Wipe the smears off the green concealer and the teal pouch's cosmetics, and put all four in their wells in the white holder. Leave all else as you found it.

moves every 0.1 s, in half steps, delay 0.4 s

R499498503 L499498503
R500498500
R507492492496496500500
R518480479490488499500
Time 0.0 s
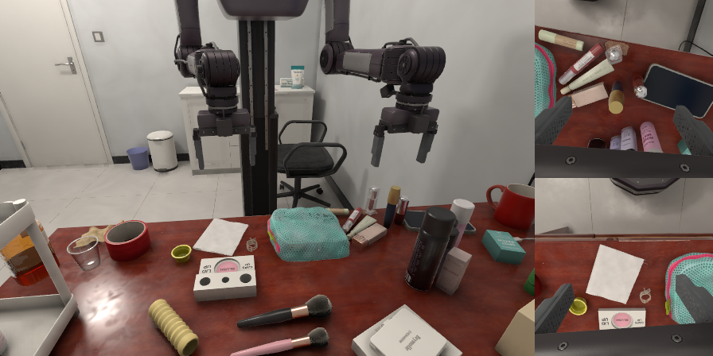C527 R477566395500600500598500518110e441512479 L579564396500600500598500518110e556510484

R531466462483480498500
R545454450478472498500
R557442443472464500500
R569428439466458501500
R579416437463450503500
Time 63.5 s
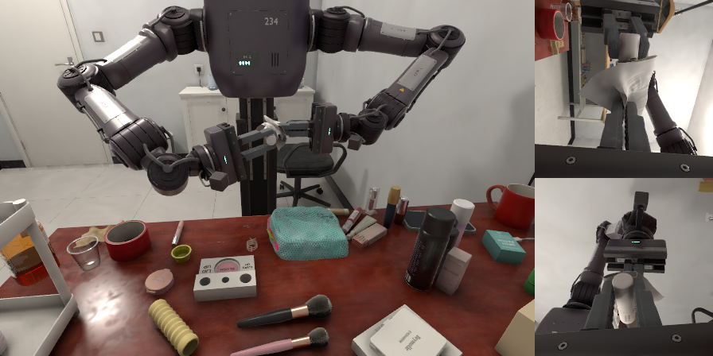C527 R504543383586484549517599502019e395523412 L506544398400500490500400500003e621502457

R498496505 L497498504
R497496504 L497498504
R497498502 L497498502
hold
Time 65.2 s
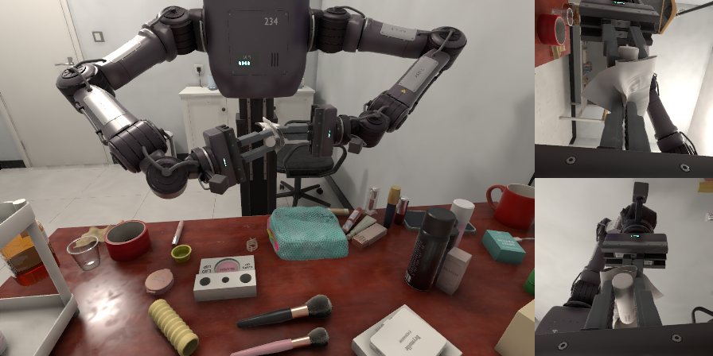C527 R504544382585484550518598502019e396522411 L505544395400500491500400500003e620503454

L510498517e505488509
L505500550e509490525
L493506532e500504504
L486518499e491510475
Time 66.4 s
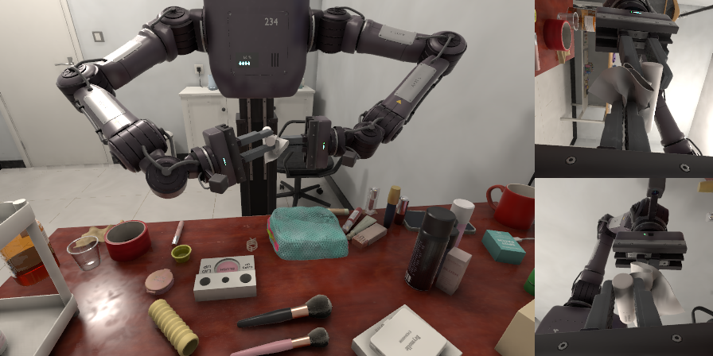C527 R503543382585484550518598502019e396522411 L502550390400500491500400500003e617506447

L505492444
L503500460
L496510525
L492508555
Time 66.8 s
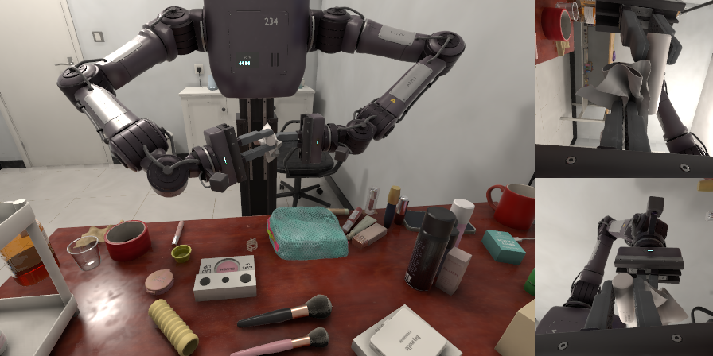C527 R504543383585484550518598502019e396522411 L500550397400500490500400500003e618506450

R499496507 L495492537
L502486492
L505492444
L502500458
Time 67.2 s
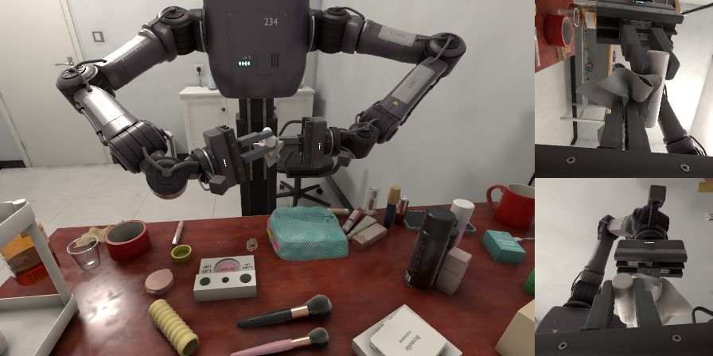C527 R504544382585484550518598502019e396522411 L500551395400501491499400500003e617507448

L495510524e500500500
L494506554
L498492538
L501486493
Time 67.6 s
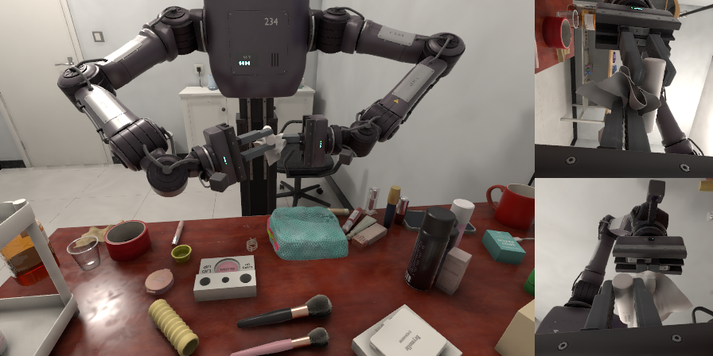C527 R503543382585484550518598502019e396522411 L500550391400501491499400500003e617507448

L505492444
L503502457
L495512524
L493506557
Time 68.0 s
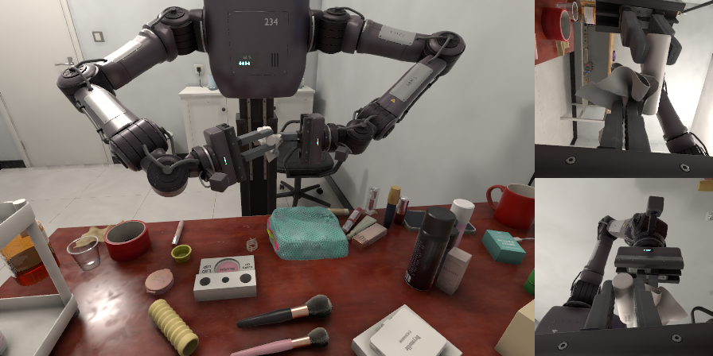C527 R504543383585484550518598502019e396522411 L500550398400500490499400500003e618506450

L498490538
L502486492
L504494445
L510500440
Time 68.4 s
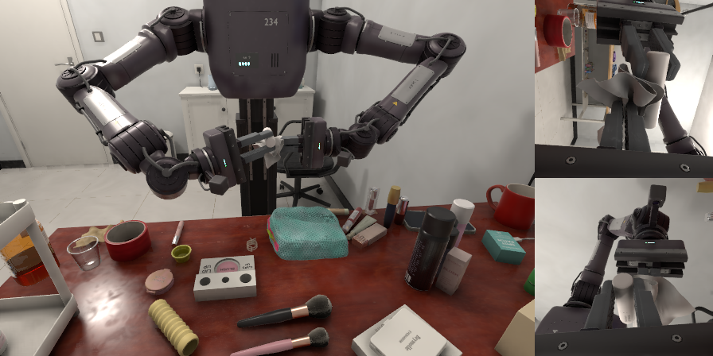C527 R504544382585484550518598502019e396523411 L500551395400500491500400500003e617507448

L518508471e494498485
L533520506
L548534533
L555544540
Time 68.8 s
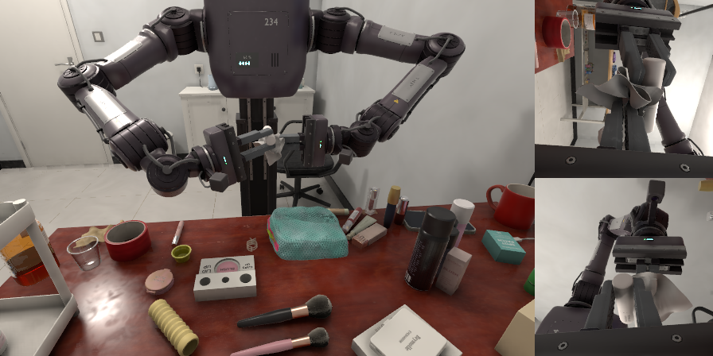C527 R503543382585484550518598502019e396523411 L500550390400501491499400500003e617507448

L550552541
L535540531
L513518515
hold
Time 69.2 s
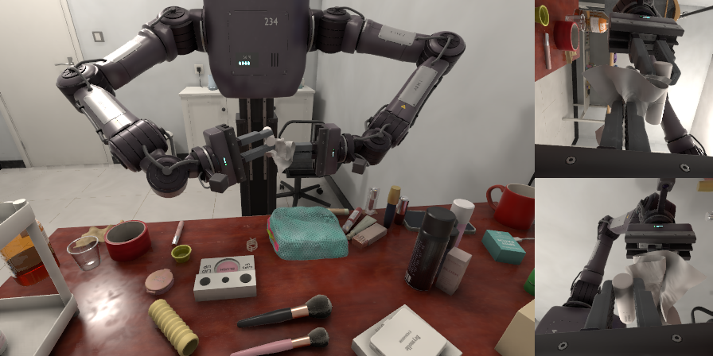C527 R503544382585484550518598502019e396522411 L507554391400500491499400500003e618506450

hold
L498498501
hold
hold
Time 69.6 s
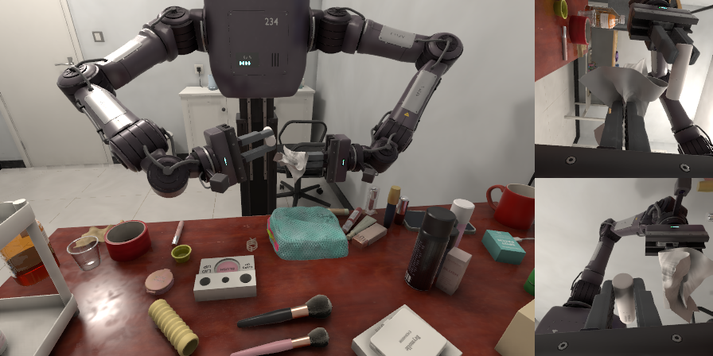C527 R504544382585484550517598502019e396522411 L516562397400500490500400500003e619507454

R498500501 L499498498
hold
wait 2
R504516491478512517500 L513476507504500475500
R508534477456526536500 L525452511506500449500
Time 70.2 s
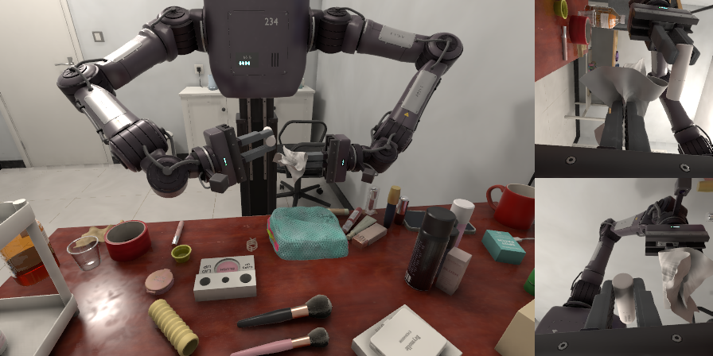C527 R504544382585484550517598502019e396522411 L515562397400500491500400500003e619507454

R504536475447530541500 L530442517505502440500
R504538475446530539500 L533442518508502441500
R503536469447532537500 L536442514508500441500
R503536464447534537500 L536448512505500444500
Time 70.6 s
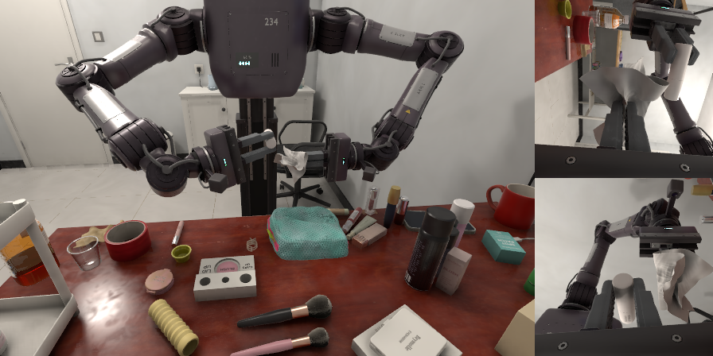C527 R504546381587492548512599495019e394520411 L517561396401508491492400499003e621503457

R501536465446536535500 L523468508503500464500
R501532465445536533500 L506488503
R500528463446536530500 L499496503502502499500
R498526464444536527500
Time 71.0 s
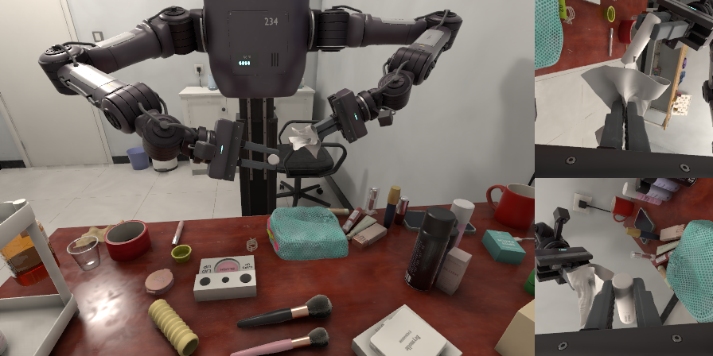C527 R505554375592534520477587457019e387512414 L524548400415551492449414495003e624492469

R498524464441536526500
R497520465443534525500 L498500501
R494518469449530519500e531536490
R494518473456526516500e531546494
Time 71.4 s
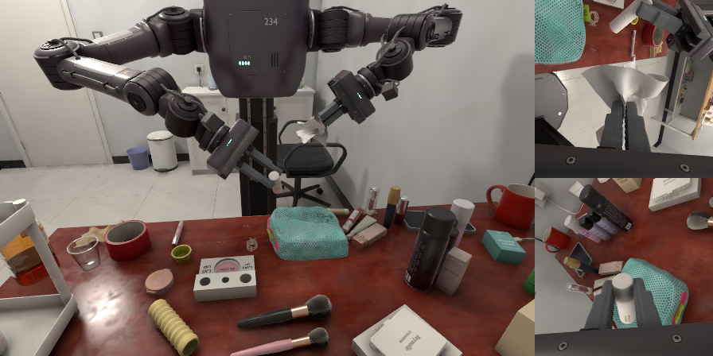C527 R506562366579557477443554438019e384510416 L527544400424564493436423494003e624490469

R485528477466522512500e529552502
R470546475479514507500
R469546478488506502500
R482524489
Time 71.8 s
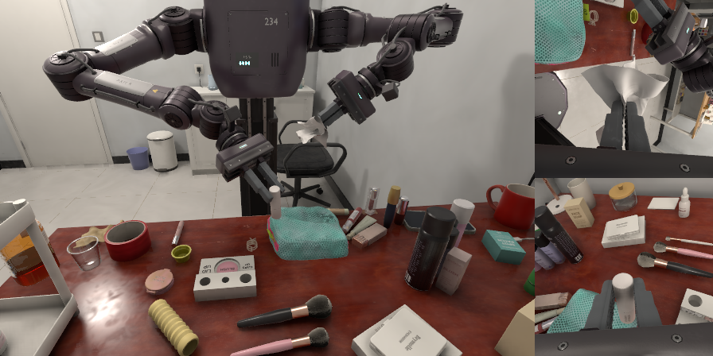C527 R505566359558551437421515440019e388517415 L527544400424564493436423494003e624490468

hold
R499500503500502500500
hold
hold
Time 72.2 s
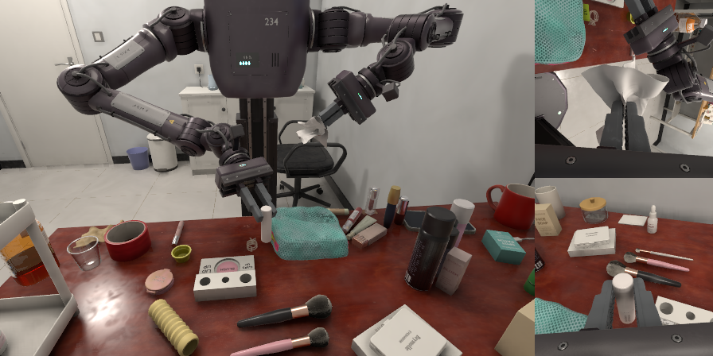C527 R501574353547542422414500448019e392524416 L527544400423564493436423494003e624490468

R495500498
R475508484
R456516470500498500500
R456518463
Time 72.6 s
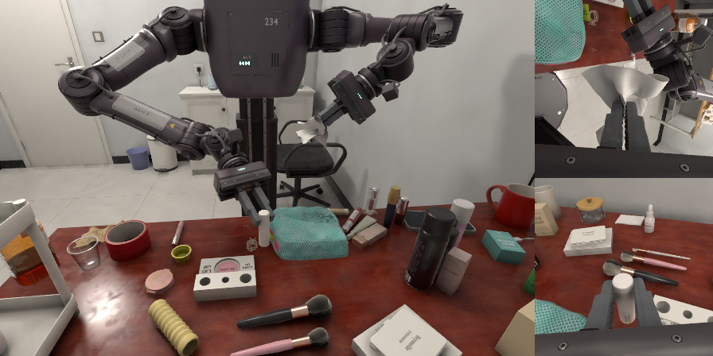C527 R500575353546542422414500449019e392525416 L527544400423564493436423494003e624490468

R469518460
R486516459
R499512462
R503512477
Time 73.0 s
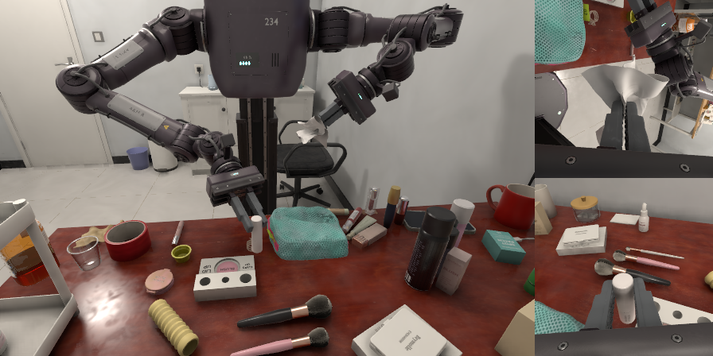C527 R495577349547542422414499449019e389523417 L528544400423564493436423494003e624490468

R499514494
R499516503
R499514503
R498508501
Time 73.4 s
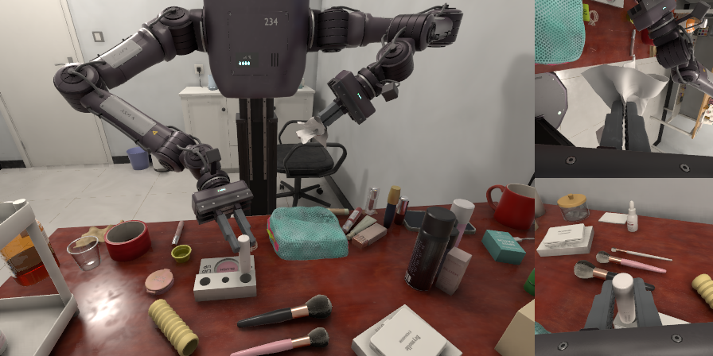C527 R491581340547542422414500448019e390523416 L527544400424564493436423494003e624490468

hold
hold
hold
R497508504
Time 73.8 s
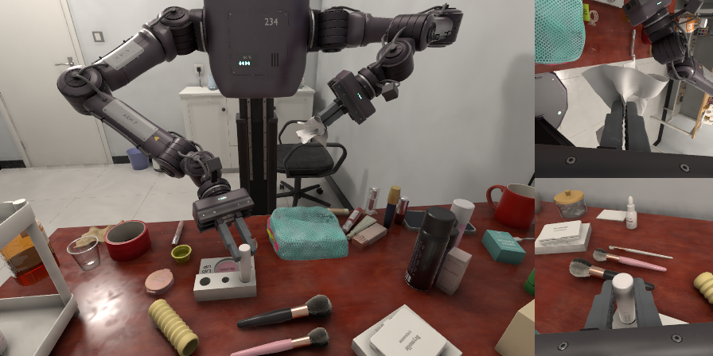C527 R491585339547542422414499448019e392524416 L527544400424564493436423494003e624490468

R497516504
R499520503
R500518500500500500510
hold
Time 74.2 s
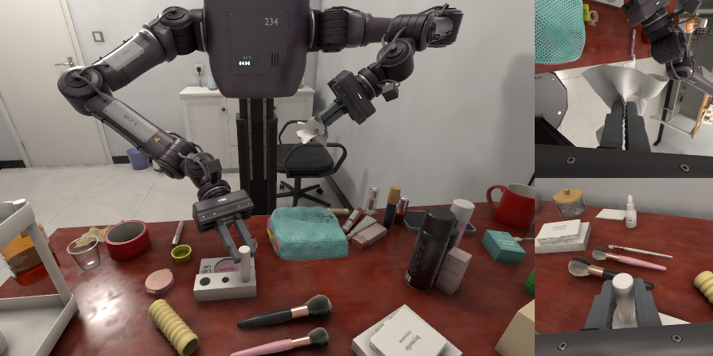C527 R491585339547542422414500448019e392525416 L527544400423564493436423494003e624490468

R498502501
hold
hold
hold
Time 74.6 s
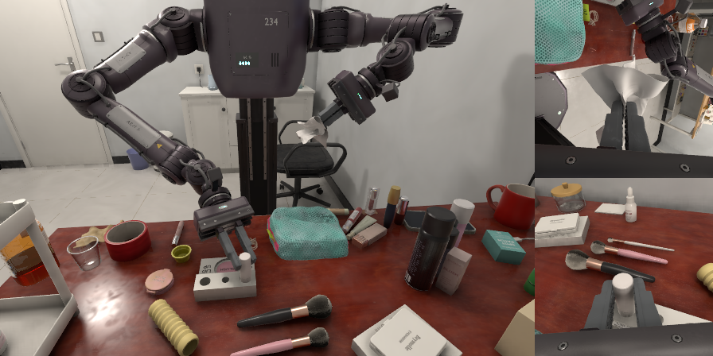C527 R491590339547542422414500448019e393526416 L527544400423564493436423494003e624490468

hold
hold
R486480524
R473460545
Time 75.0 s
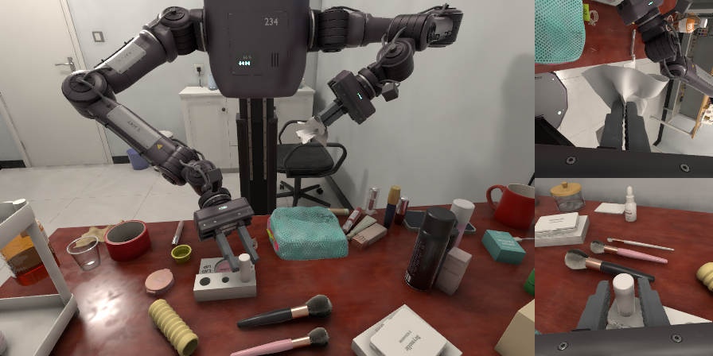C527 R491590339547542422414500448029e393527416 L527544400423564493436423494003e624490468

R463444553
R463438553505500502497
R461462545525502504500
R458492535543504508500e467436507
R454514528552504512500e487430485
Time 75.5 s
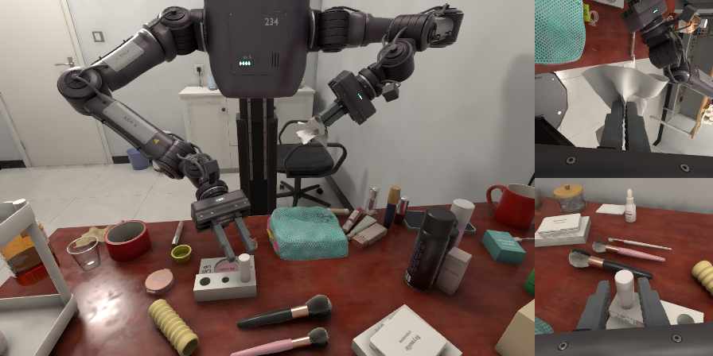C527 R489586344547542422414499448029e389524419 L528544400423564493436423494003e624490468

R450524526557506516500e505434468
R445530529563510518500e520452461
R441530531567512522500
R437530535569514525500
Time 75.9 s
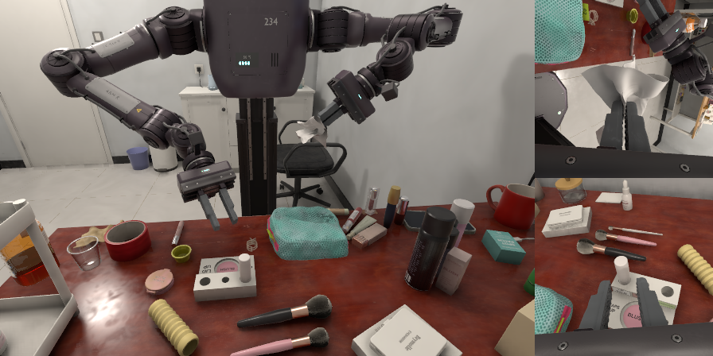C527 R480578354544556430414506450026e378513424 L527544400423564493436423494003e624490468

R437526535569516525500
R438522537568516528500e563478440
R441520538568516531500e577466434
R441518538567516534500e596460430
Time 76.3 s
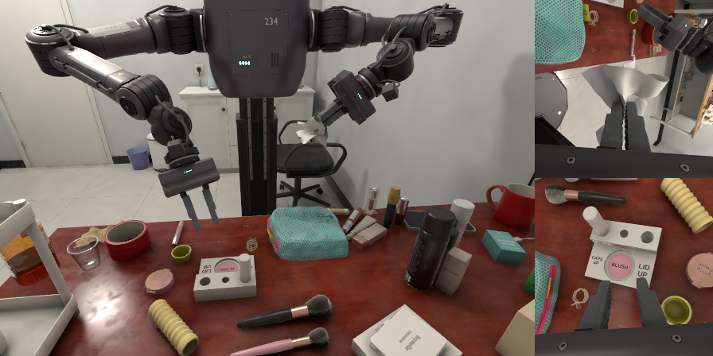C527 R470583359535583456410516459026e381502417 L527544400423564493436423494003e624490468

R438514537565516535500e611462433
R452506525548514528500e600472449
R478498510521506513500e554490474
R495496503505502504500
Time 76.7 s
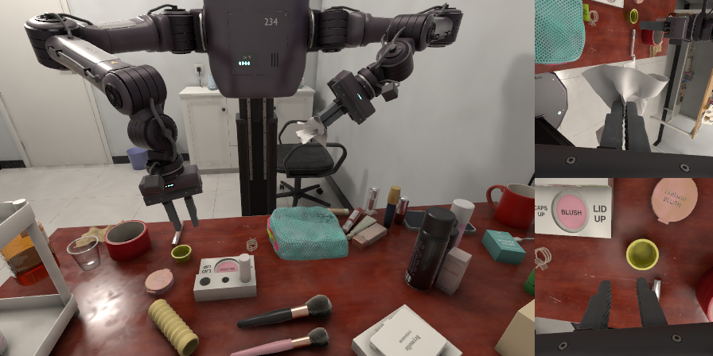C527 R457589367515599502404515477026e392497406 L527544400424564493436423494003e624490468

hold
hold
R497528504e517504493
R496554505e524516489
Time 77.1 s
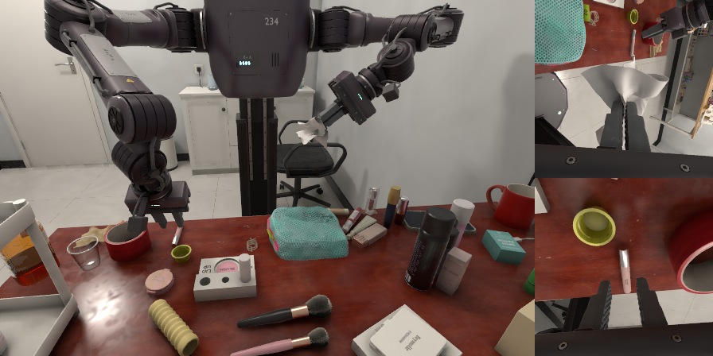C527 R446592373497591542400501491026e409491396 L528544400423564493436423494003e624490468

R495548503
R498532501
R497526504500500500500
R499522503
